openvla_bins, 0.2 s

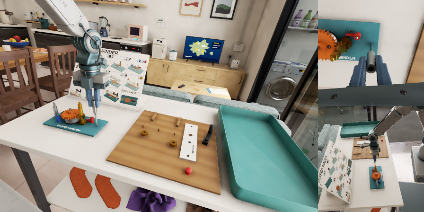R -249 -10 594, -10 88 46, 99 12 -3, 15. Camera 406, 10 -88 -46

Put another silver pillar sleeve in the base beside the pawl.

128 131 130 128 128 128 18
